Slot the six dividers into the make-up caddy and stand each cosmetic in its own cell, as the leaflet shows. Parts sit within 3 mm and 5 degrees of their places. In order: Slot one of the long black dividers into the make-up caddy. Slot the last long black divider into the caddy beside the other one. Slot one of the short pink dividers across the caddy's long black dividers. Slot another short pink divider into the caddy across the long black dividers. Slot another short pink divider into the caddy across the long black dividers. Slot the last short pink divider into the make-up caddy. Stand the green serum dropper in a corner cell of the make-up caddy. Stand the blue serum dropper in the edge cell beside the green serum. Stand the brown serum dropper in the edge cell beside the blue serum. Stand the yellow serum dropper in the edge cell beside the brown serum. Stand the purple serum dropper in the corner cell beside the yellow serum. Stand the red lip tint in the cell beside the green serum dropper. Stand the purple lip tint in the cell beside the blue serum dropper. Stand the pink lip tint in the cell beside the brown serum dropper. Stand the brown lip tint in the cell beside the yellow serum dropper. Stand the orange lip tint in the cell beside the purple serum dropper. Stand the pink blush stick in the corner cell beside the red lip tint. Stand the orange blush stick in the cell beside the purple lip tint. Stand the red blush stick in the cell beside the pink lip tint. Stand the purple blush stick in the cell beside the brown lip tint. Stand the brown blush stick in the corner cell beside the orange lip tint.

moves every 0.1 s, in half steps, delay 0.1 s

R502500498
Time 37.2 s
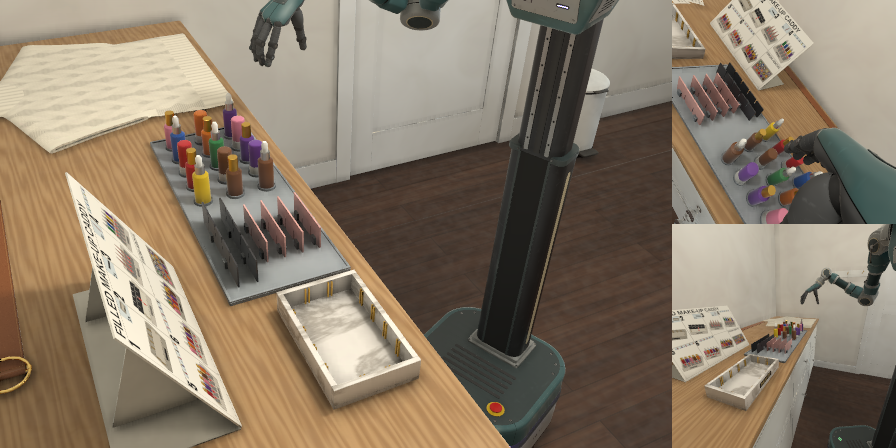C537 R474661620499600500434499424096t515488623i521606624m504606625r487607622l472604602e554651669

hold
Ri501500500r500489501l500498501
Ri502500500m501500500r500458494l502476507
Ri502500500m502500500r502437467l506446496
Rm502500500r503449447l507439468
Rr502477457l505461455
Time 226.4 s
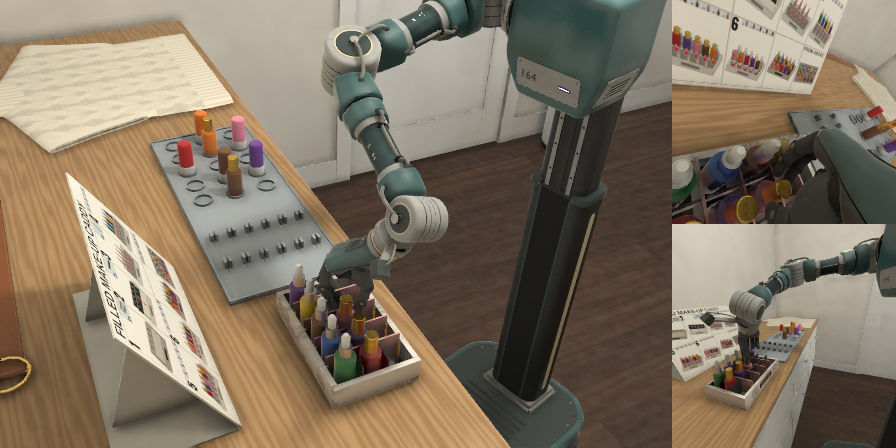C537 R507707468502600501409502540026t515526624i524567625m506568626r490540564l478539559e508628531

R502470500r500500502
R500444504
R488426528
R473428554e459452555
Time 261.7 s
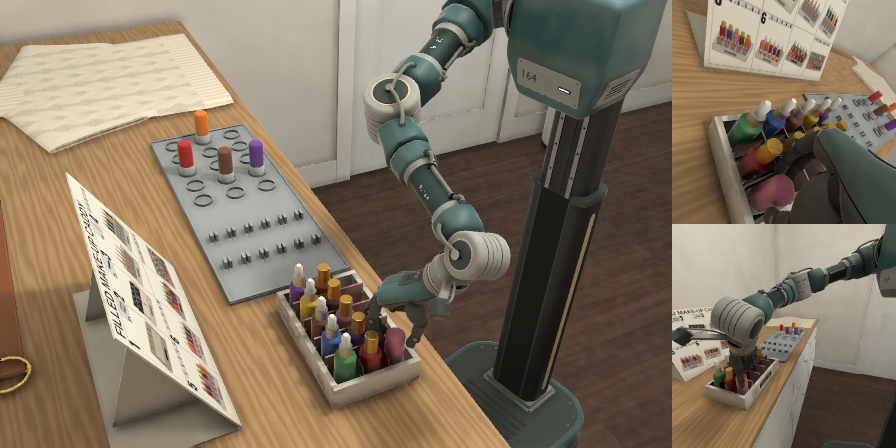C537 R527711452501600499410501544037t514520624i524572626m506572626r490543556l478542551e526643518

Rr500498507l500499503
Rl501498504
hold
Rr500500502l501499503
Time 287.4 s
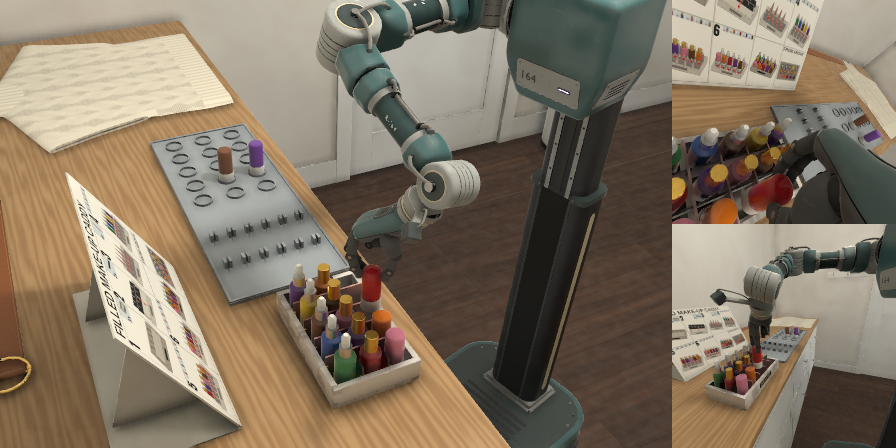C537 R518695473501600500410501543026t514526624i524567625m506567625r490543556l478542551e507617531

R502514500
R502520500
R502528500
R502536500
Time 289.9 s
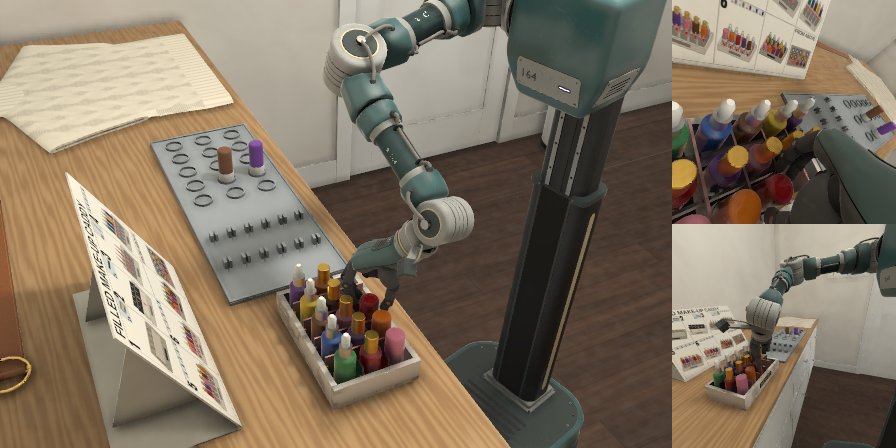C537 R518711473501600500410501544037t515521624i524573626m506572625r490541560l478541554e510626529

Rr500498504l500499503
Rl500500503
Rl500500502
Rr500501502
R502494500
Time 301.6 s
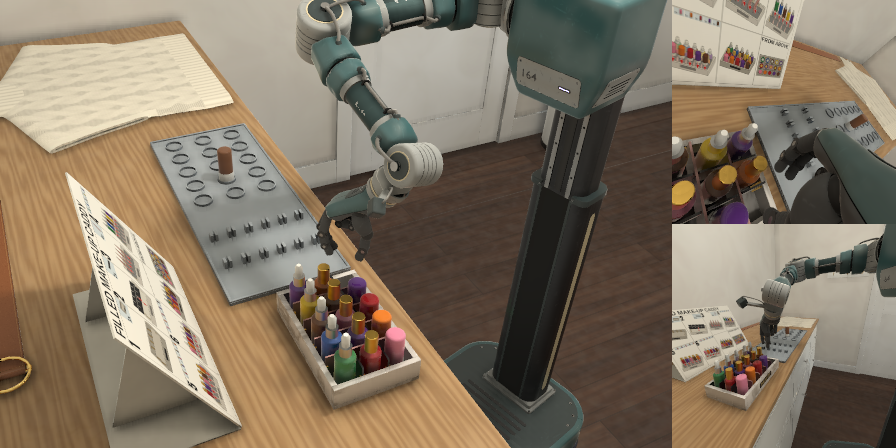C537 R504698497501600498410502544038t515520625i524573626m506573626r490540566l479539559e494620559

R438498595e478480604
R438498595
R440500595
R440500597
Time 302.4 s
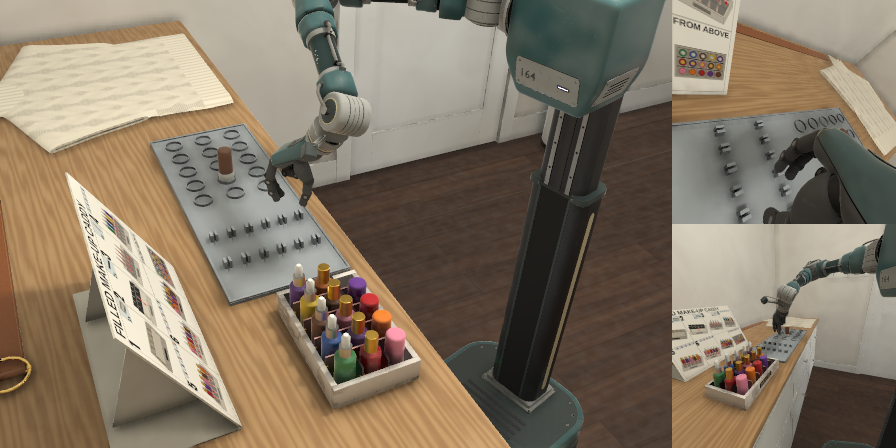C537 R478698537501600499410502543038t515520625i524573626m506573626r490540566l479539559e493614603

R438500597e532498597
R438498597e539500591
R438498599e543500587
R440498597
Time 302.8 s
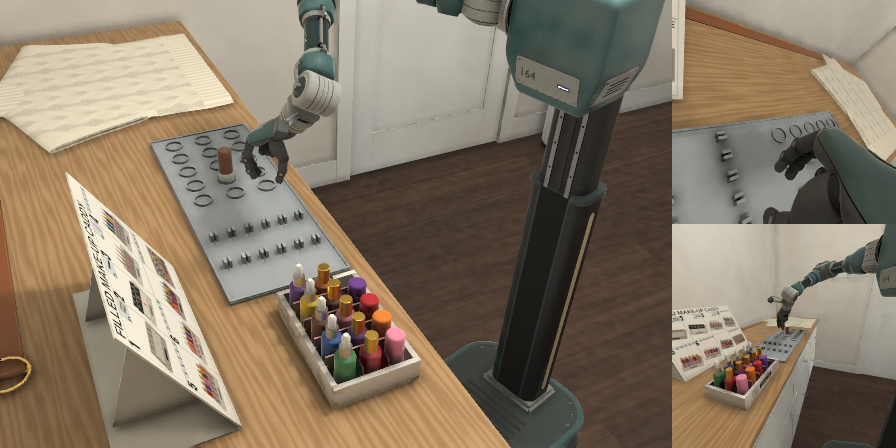C537 R465698556501600499410502543038t515520625i524573626m506573626r490540566l479539559e501614622

R440498597502500500500
R440498597
R440498597
R440502597
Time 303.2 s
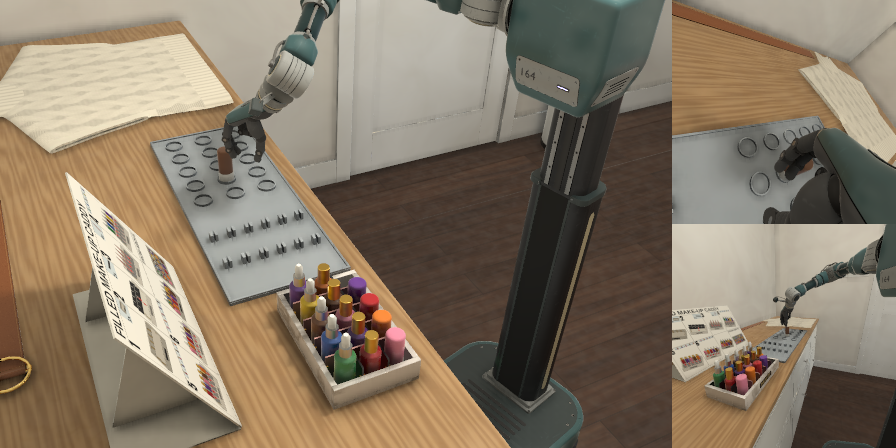C537 R453698576502600500410502543038t515520625i524573626m506573626r490540566l479539559e510615635

R443510591
R455526571
R471536548
R488528524
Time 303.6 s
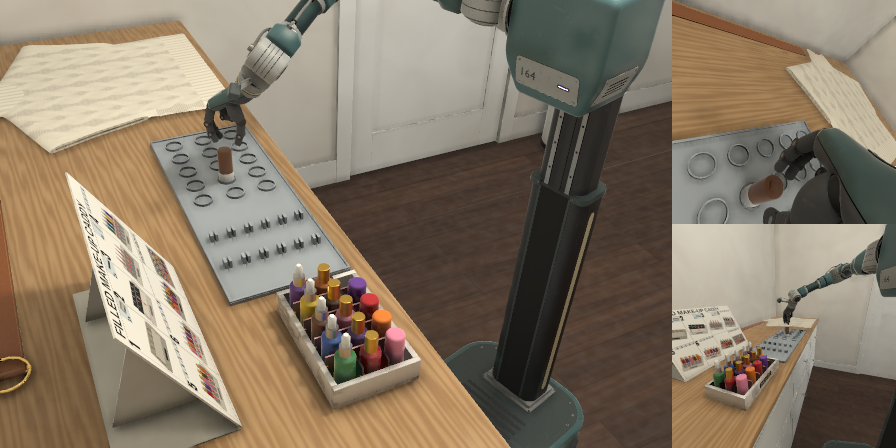C537 R442702593501600499410502543038t515520625i524573626m506574626r490540566l479539559e513616639

hold
hold
hold
hold
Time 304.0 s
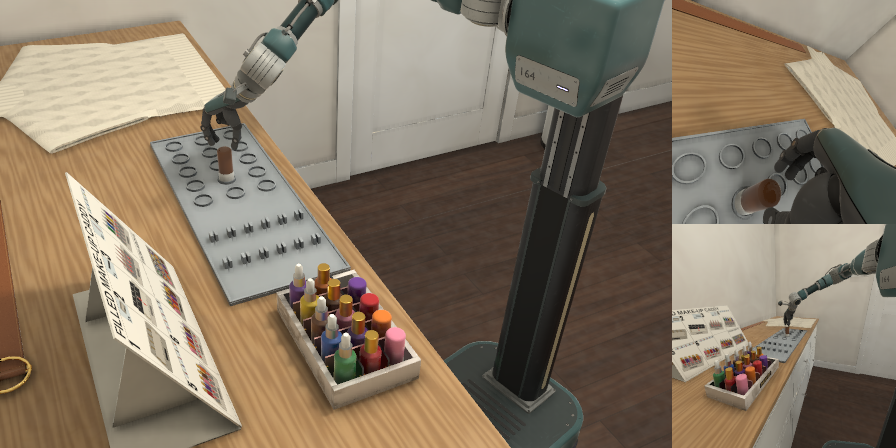C537 R441704595501600500410501543038t515520625i524573626m506574626r490540566l479539559e513617639

R502510500
R502522500
R502528500502500502500
R502524498t500503500i500496500m500496500
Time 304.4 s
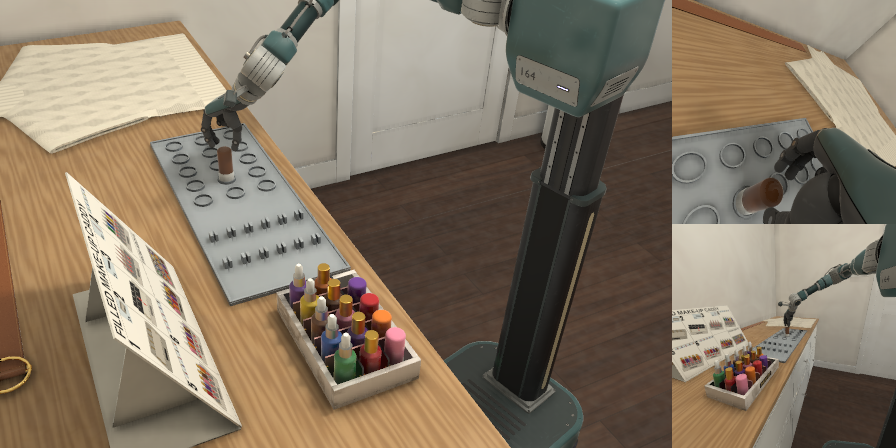C537 R441707595501600500410501543038t515520625i524573626m506574626r490540566l479539559e512617638

R504518498t500506500i500493500m500494500
R504510500m500494500
Rt500505500i500493500m500494500
Rt500500499i500498500m500494500
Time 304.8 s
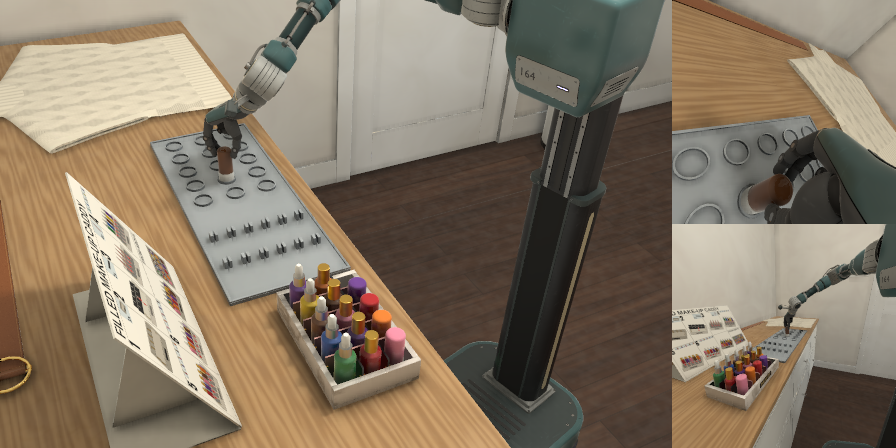C537 R441711595500600500410500543028t515525625i524568626m506568626r490540566l479539559e511617636

Rt501504499i499497499m500498499
Rt501511497i499495498m500497497r500500498l500500498
Rt501516496i499494498m500496497r500500497
R504486498t501512498i499495499m500496499l500500497
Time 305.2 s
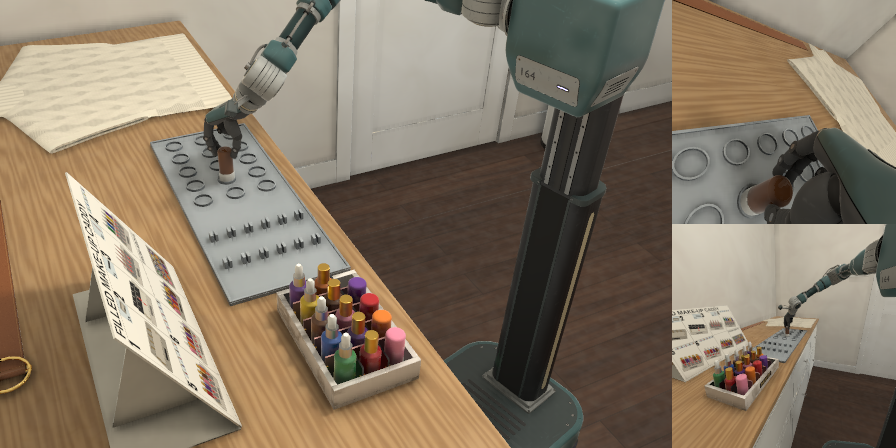C537 R441711595500600500410500543026t515525624i524566626m506566625r490540565l479539558e511617636

R504462498i499494499m500496499r500500497
R512438484r500500497l501501498
R529424462i499493498m500495498l501501498
R547430437t501511497r500500497l500501498
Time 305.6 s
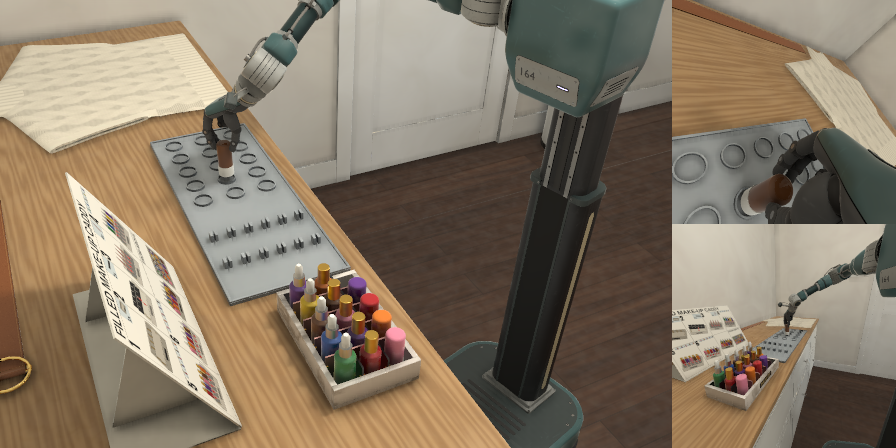C537 R442703593500600500410500543026t515526624i524567626m506567625r490540561l479540556e513616639

R559450417t501513497i499492498m500494498l500500498
R563472407500500498500t501514496r500501497l500500498
R566486403t502515496m500494498l500501498e463494455
R568494403l500501498e457492445
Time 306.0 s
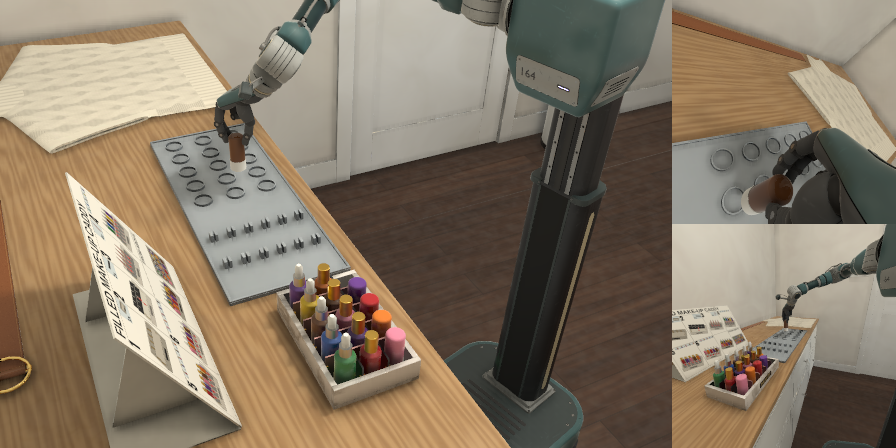C537 R453694577500600500410500543026t515526624i524567626m506567625r490541558l479541553e509616634

R570496401r499501499e455494437
R570500403e455496429
R570498403e457498421
R570498403r500501499e459498413
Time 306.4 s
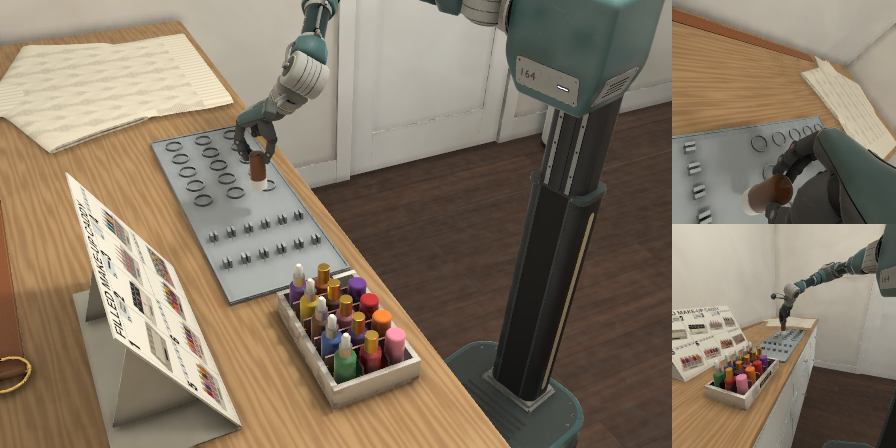C537 R466693557501600500410500543025t515526624i524567626m506567625r490542557l478541551e500614620

R570500401e459502407
R568498401e466502401
R570498403e472502398
R570498403e480506394
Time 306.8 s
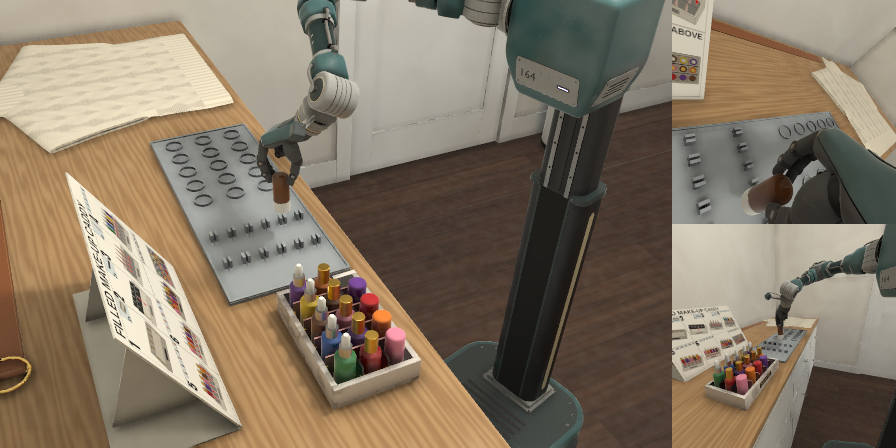C537 R479693537501600500410501543025t515526624i524567626m506567625r490542556l478541551e492615599

R570500403e486510392
R570498403498500500500e496514390
R570498403e502512392
R570498403e510514390
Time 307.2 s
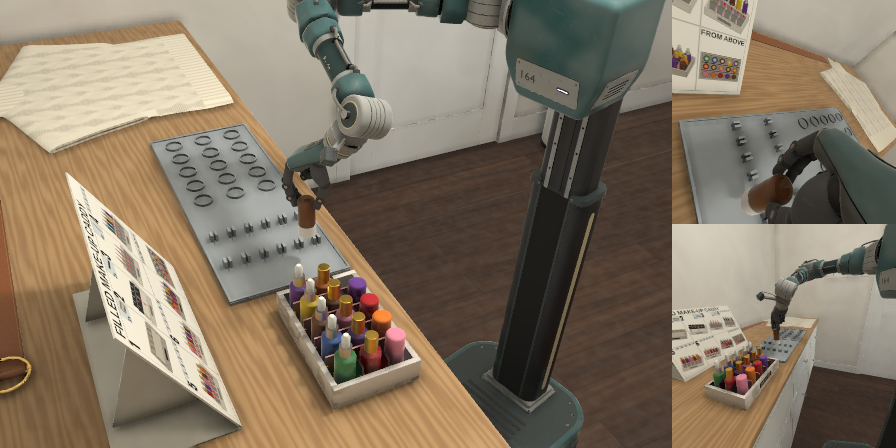C537 R493693517501600500410501544025t515526624i524567626m506567625r490542556l478541551e491617576

R570500403e518520390
R561500413e522518404
R553510429e523518420
R537512453e519512444
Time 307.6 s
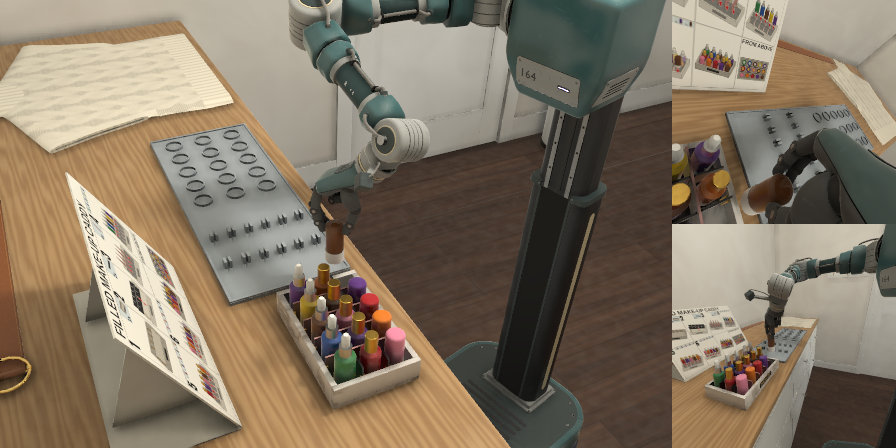C537 R505694499501600500410501544025t515526624i524567626m506567625r490542556l478541551e495621556

R518506476
hold
hold
hold
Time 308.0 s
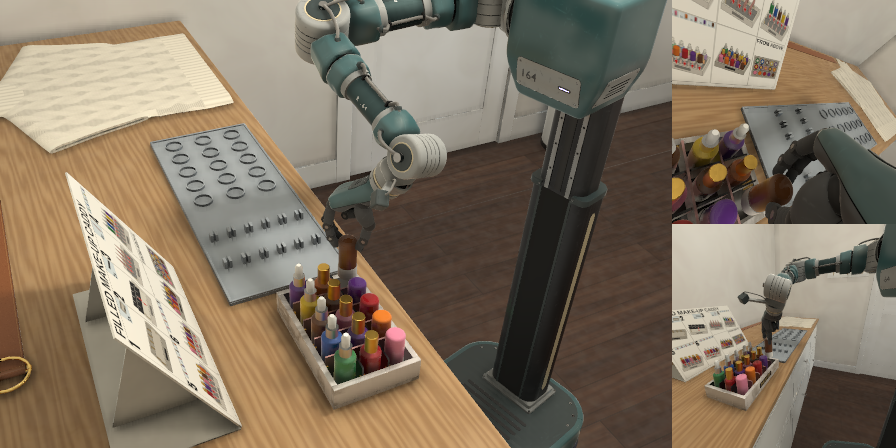C537 R508695494501600500410501544025t515526624i524567626m506567625r490542556l478541551e496621552

R504502500498500500500
R506506500496500502500
R504512500
R502518500
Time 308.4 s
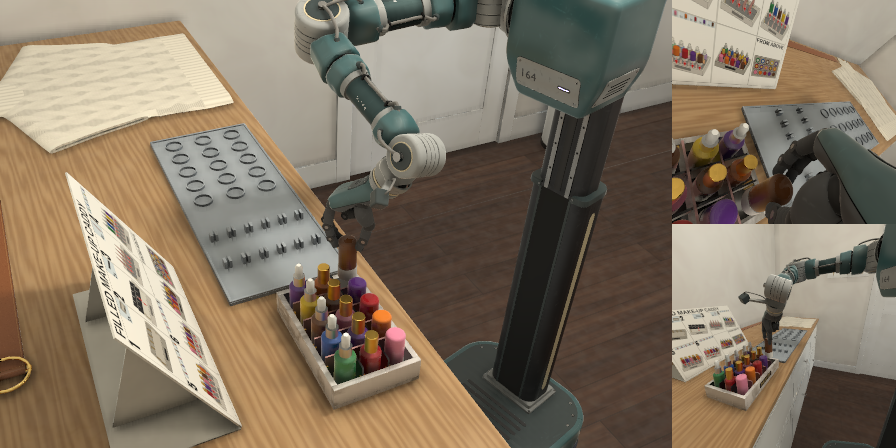C537 R509696494501600498410501543025t515526624i524567626m506567625r490542556l478541551e496622553

R502528500
R504538502
R502544502
R502546500500500502500
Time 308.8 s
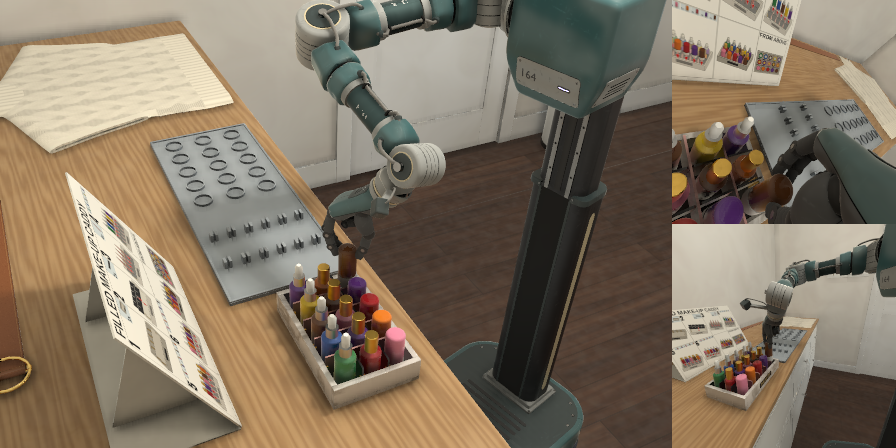C537 R509702494500600498410501544025t515526624i524567626m506567625r490542556l478541551e497626552

R502540500
R504530500
R502518500
R502512500
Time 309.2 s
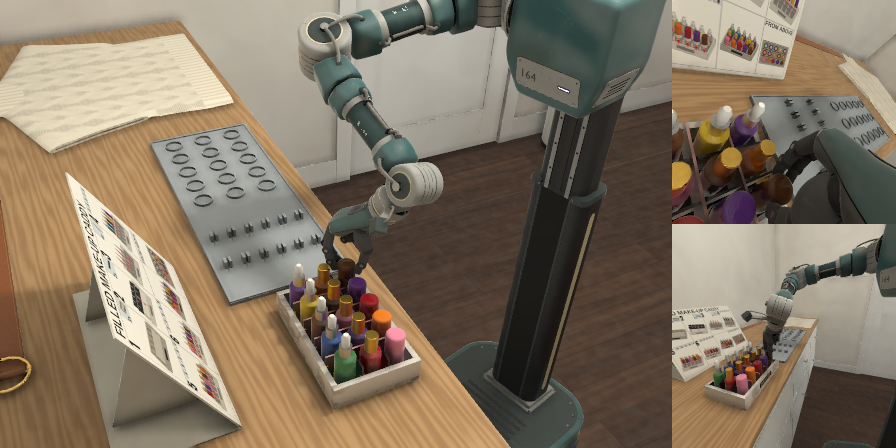C537 R508710494500600498410501544025t515526624i524567626m506567625r490542556l478541551e498631551

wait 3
Rt500507499i499496499m500497499
Rt499500500i500499500m500499500
Rt500499500i500501500m500501500
Rt500499500i500502500m500502500
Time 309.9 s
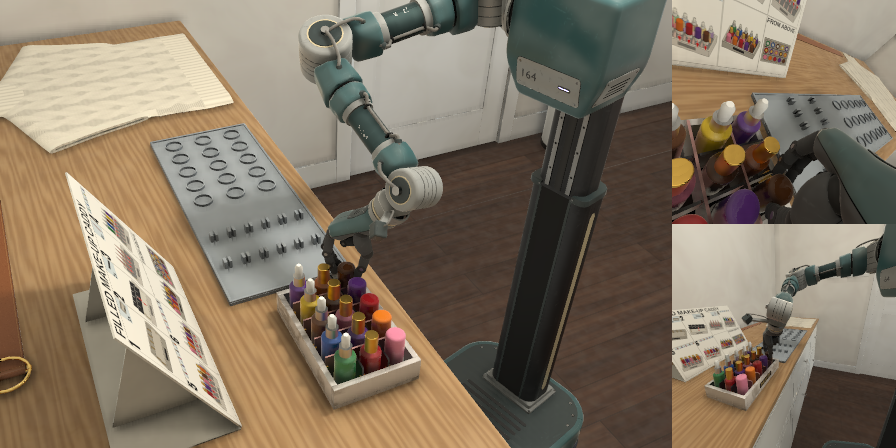C537 R508711494500600498410501544029t515524624i524568626m506567625r490542556l478541551e498631551

Rt500499500i500503500m500503500
R504500500t500498500i500503500m500503500
Rt500496500i500505500m500504500r500500503l500499502
Rr500499504l500498505
Rt500498500i499502500r500497504l500499504
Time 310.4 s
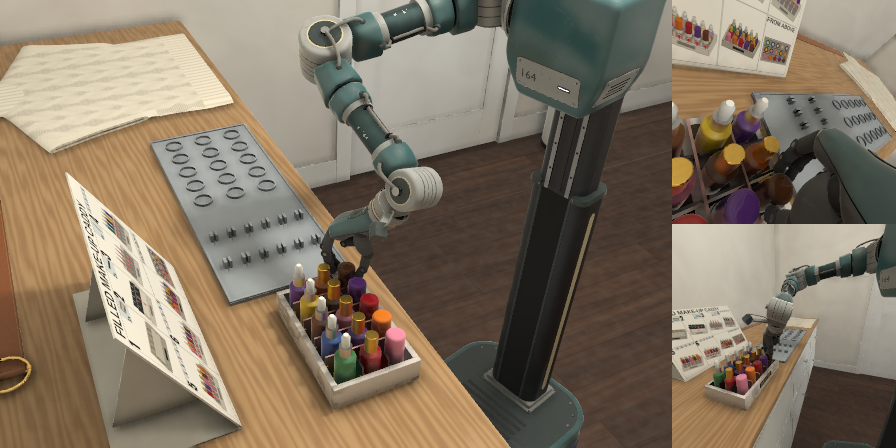C537 R508711495500600498410501544035t515521624i524572626m506571625r490542558l478541552e498631551

Rm500501500r500499505
Rr500499505l500500502
hold
hold
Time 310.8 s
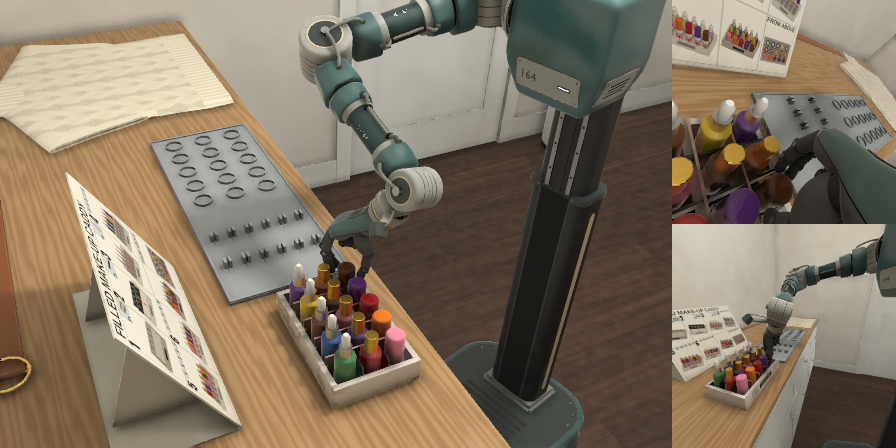C537 R508711495500600498410501544038t515520624i523573626m506573625r490540564l478540556e498631551

R502472500r500500502l501500502e496478500
R502444500t500498500i500502500m500502500
R502414500r500500501
R506404508m500502500
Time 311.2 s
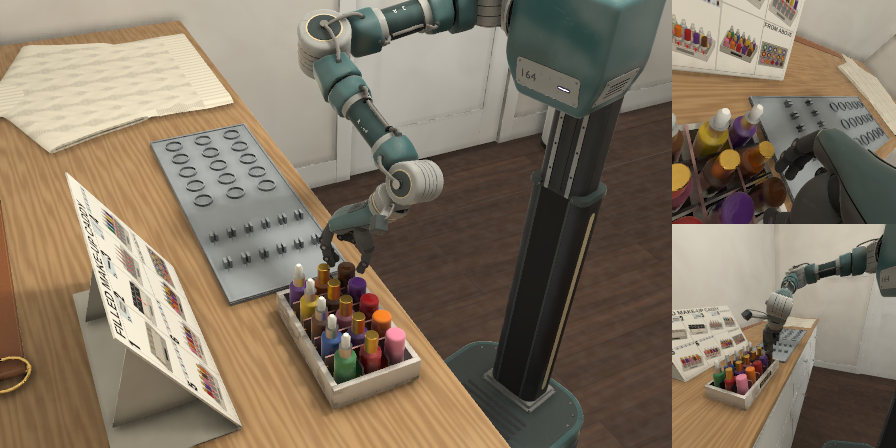C537 R508704494500600498410501544040t514519624i523574626m506574625r490540566l479540559e496625552

R516400524t501494500i500506500m500507500l500499501e488432520
R527412542t501498500i500502500m500502500
R535438553t500494500i500506500m500506500
R533464551t500494500i500506500m500506500
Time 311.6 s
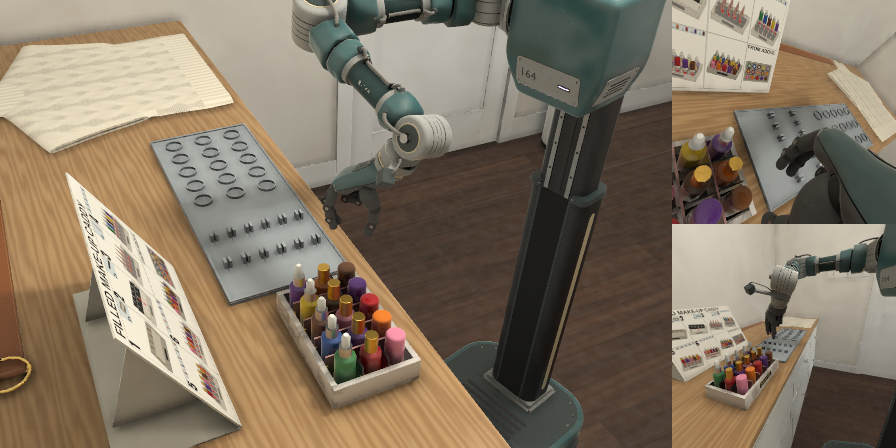C537 R512685500499600498410501543048t515516624i523578626m506578625r490540566l478539559e494614558

R521484532e504428500
Rm500503500e506430490
hold
hold
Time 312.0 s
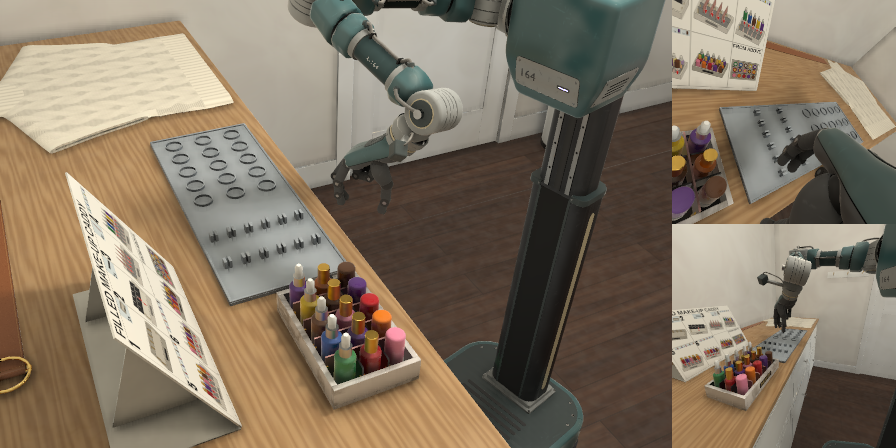C537 R515682506499600498410500543059t515510624i523584626m506584625r490540566l478539560e494605558

R502500502
hold
hold
hold
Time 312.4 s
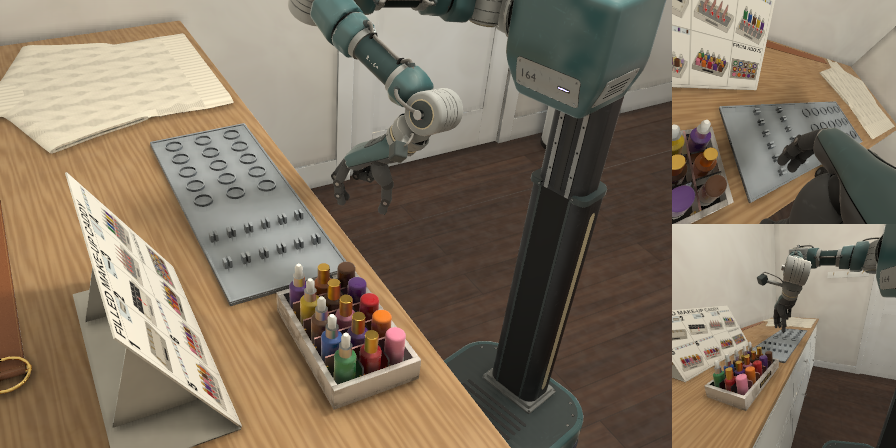C537 R515682506500600498410501543060t515510624i523584626m506584625r490540566l478539560e494605558

hold
hold
hold
hold
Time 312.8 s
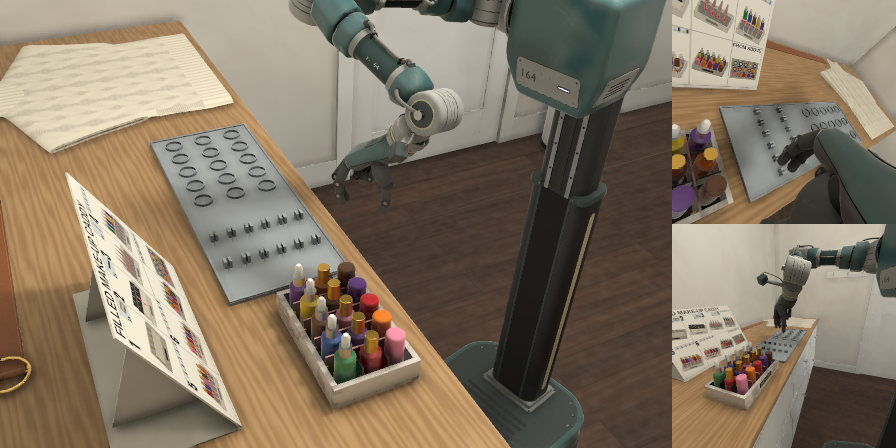C537 R515682506500600498410501543060t515510624i523584626m506584625r490540566l478539560e494605558

hold
hold
hold
hold
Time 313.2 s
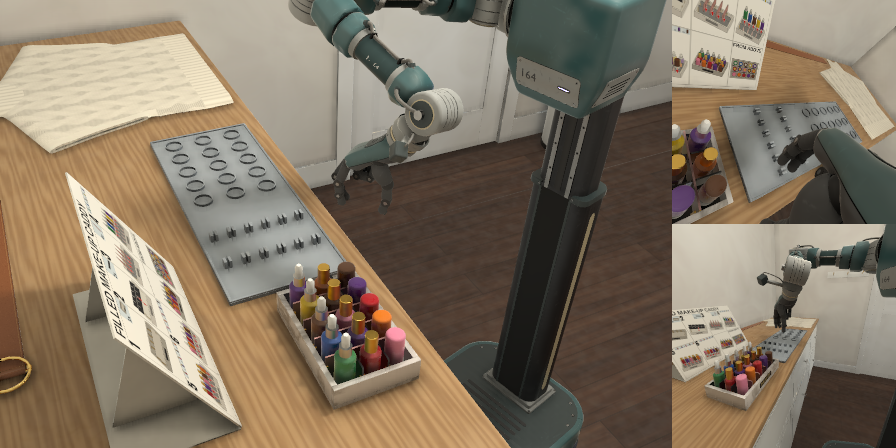C537 R515682506500600498410501543060t515510624i523584626m506584625r490540566l478539560e494605558

done
